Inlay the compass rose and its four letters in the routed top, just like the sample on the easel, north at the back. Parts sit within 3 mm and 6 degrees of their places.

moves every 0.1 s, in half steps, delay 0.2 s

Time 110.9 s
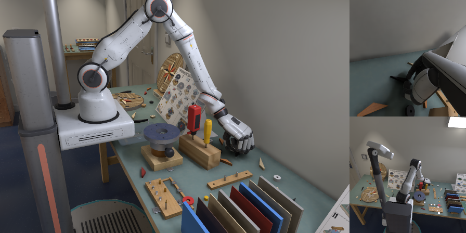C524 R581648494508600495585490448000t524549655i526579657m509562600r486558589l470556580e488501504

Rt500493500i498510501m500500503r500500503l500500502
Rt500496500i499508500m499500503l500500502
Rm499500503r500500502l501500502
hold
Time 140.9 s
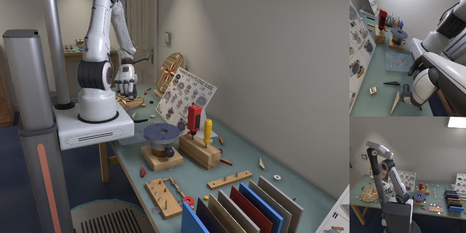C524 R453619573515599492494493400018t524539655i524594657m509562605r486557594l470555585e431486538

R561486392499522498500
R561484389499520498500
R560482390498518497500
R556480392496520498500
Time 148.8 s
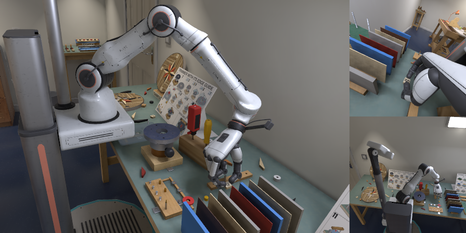C524 R553637428518596478414504449006t524546655i525583657m509563594r486559584l469558576e494511481

R452446553521460488500
R450444557522456490500
R447444564526452492500
R446446569525452494500
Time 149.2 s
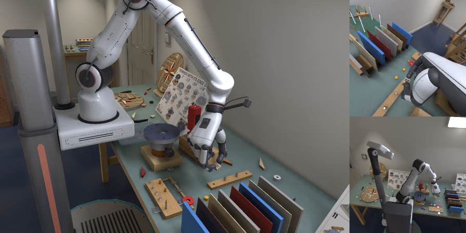C524 R544626441531595499434521428006t524546655i525583657m509563594r486559584l469558576e473491486

R449450570524452496500
R452456568522452497500
R455460565522452500500
R455464568520452501500
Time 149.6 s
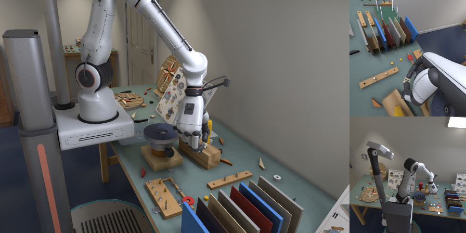C524 R533615457532591526464537414006t524546655i525583657m509563594r486559584l469558576e447479492

R454464571520450501500
R454468574519448503500
R455468578521444505500
R454470581519442506500
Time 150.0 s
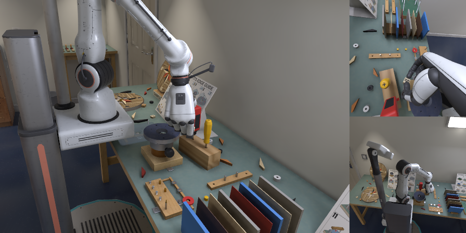C524 R522607473519586547496548413006t524546655i525583657m509563594r486559584l469558576e429476497

R454472581519442506500
R453476582517442507500
R455478583516442509500
R459480578516446509500
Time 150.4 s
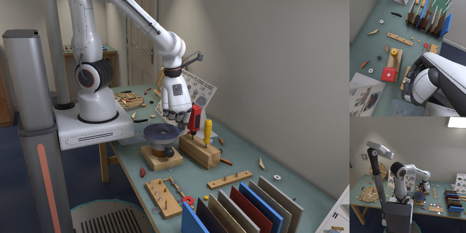C524 R511601491493580559530558424006t524546655i525583657m509563594r486559584l469558576e417477501

R462484571513450508500
R460486572511450509500
R460490572511452509500
R458492576510452508500
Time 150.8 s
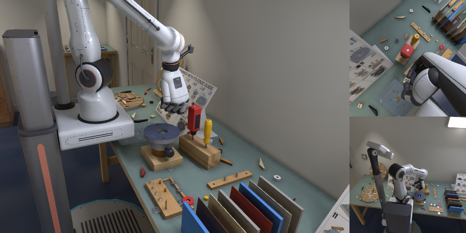C524 R500597507466575556553565445006t524546655i525583657m509563594r486559584l469558576e412478501

R453492582509448509500
R449494587507444507500
R445500592506442505500
R440504596506442505500
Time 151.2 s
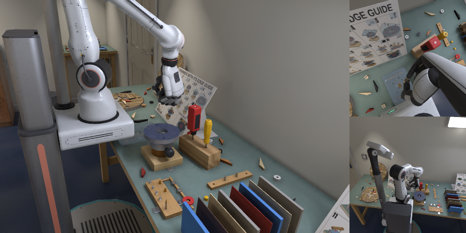C524 R489595523443571542566570471006t524546655i525583657m509563594r486559584l469558576e411478498

R438508597507442503500
R437514595507442500500
R437518591507442500500
R434522590509444496500
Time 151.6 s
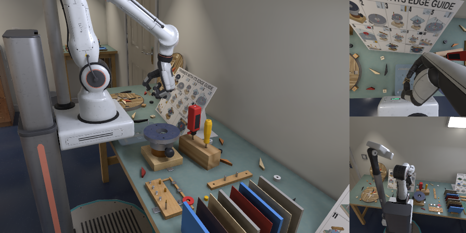C524 R475597542429569514570571504006t524546655i525583657m509563594r486559584l469558576e413477493

R431526590511444495500
R429530587514446495500
R429532587515448494500
R428534585518450495500
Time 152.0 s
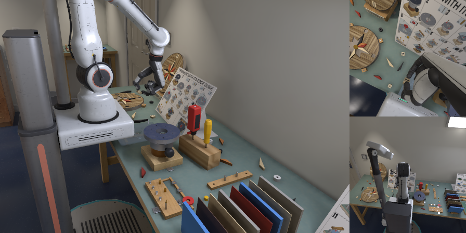C524 R460603559432572485563568538006t524546655i525583657m509563594r486559584l469558576e421477493

R425536582521452495500
R423540581522452497500
R421542579525452497500
R422544577527454500500
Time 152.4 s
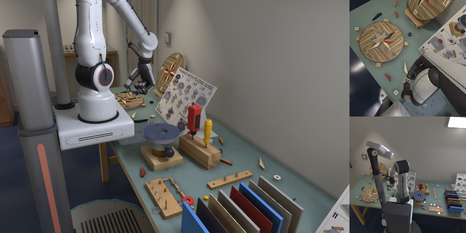C524 R445611576445578469545559567006t524546655i525583657m509563594r486559584l469558576e428476501

R422542574528456502500
R421542572528454505500
R423542571528454505500
R425540567527458508500
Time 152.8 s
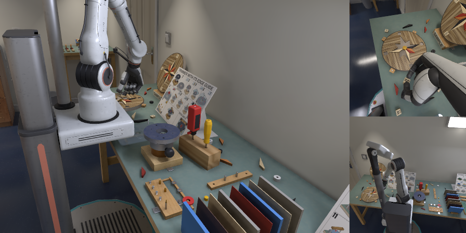C524 R429621592459584464516545588006t524546655i525583657m509563594r486559584l469558576e432478515

R427538566528460512500
R428538565528460515500
R427538566526460516500
R433536561524464517500
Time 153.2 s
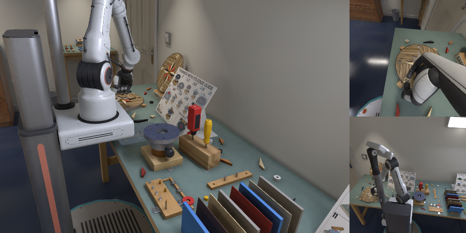C524 R413630607467588467483529594006t524546655i525583657m509563594r486559584l469558576e433484532

R442532553521468517500
R451526542519476516500
R460522533518484515500
R473516524514490512500
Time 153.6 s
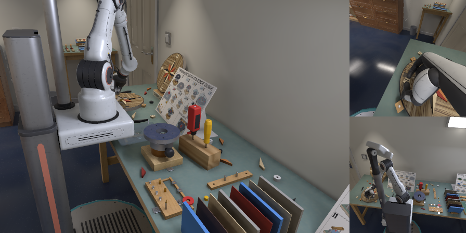C524 R400638619467590471455512589006t524546655i525583657m509563594r486559584l469558576e433493549

R481512515509494509500
R490506510506498505500
hold
Rt500503499i500497499
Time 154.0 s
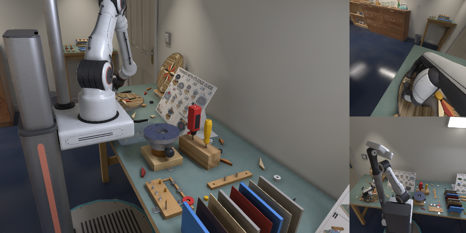C524 R394641624463590475448502585005t524547655i526582657m509563594r486559584l469558576e433499556

hold
R499500498t500504501i500496501m499499511r500498510l501498508
hold
Rt500504501i500496501
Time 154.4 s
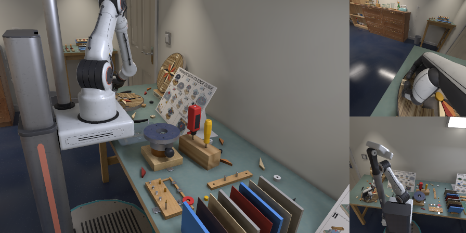C524 R394641624462590476448501586000t524551653i526578656m509563595r486559585l469558577e433499557

Rt500499500i500504499
R500492497t500493500i499510499
R500486497t500487500i498515499
R501476494505498497500
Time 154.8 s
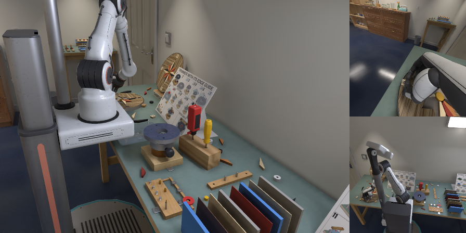C524 R394641624462590476448501586000t524553655i526578656m509562605r486557594l470556584e433499557

R499468488510498490500t500494500i499506500
R496470481519496485500
R494480475525494480500
R494492475526494477500
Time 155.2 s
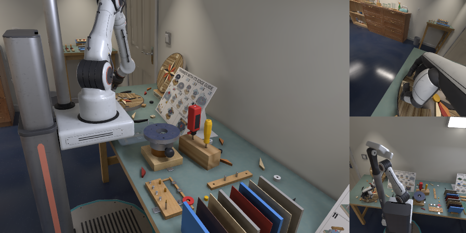C524 R394636623467592481447498585014t524541655i525592656m508562605r486557594l470556584e432495552

R497500478522494482500
R497506482515496487500
R501508487510498490500
R499508491508498494500
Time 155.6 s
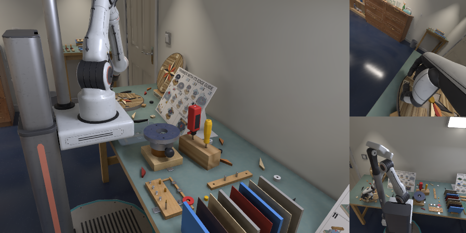C524 R394635619481598497443491582015t524541655i525592656m508562605r486557594l470556584e428489543

R501508494
hold
hold
hold
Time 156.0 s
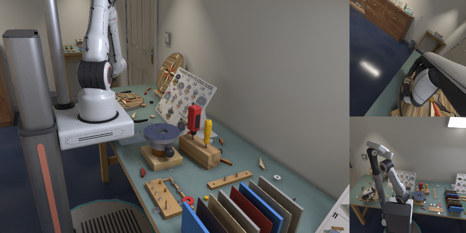C524 R394637618485599502442490581015t524541655i525592656m508562605r486557594l470556584e427488542

hold
hold
hold
R502500496
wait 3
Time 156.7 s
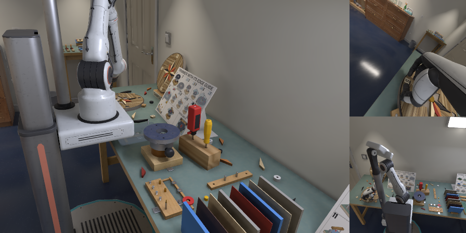C524 R394637618485599501442490581015t524541655i525592656m508562605r486557594l470556584e427488542

R500500500
R501502504
R500504507500498500500
R499504508
R499504508
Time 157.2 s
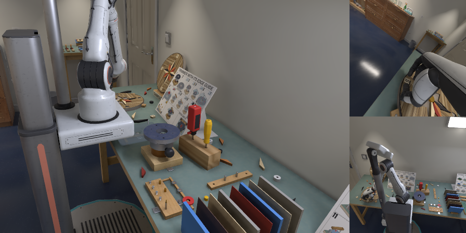C524 R394638619485599501442490581015t524541655i525592656m508562605r486557594l470556584e427489543

R499504508
R499504508
R499504508500498500500
R499506506
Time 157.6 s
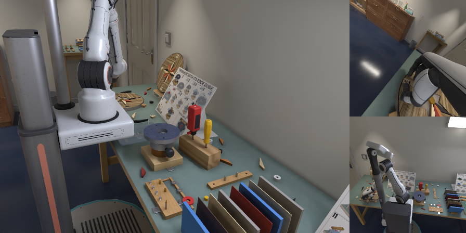C524 R394639621485599501441490580015t524541655i525592656m508562605r486557594l470556584e427490545

R500508503
R500508500
R500508500
R502508499
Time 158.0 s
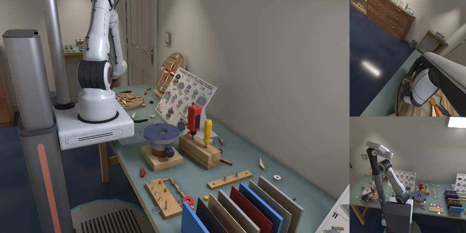C524 R394641622485599501441490580015t524541655i525592656m508562605r486557594l470556584e427491547

R502508499
hold
hold
hold
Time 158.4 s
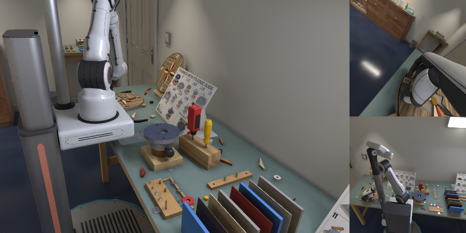C524 R394643622485599501441490580015t524541655i525592656m508562605r486557594l470556584e427493549

Rt500506500i500495500
hold
Rt500505500i500495500
Ri501495500m500500501
Rt500501500i501495500
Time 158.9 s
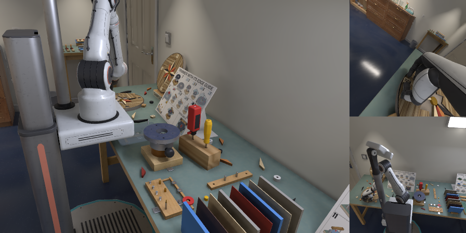C524 R394643623485599501441490580008t524546655i525589657m508562605r486557594l470556584e427493549

Rt500502500i501495500
Rt500503500i500495500
Rt500500499i500498499m500500499r500500499
Rt500502498i500497497m500500496r500500496l500500497
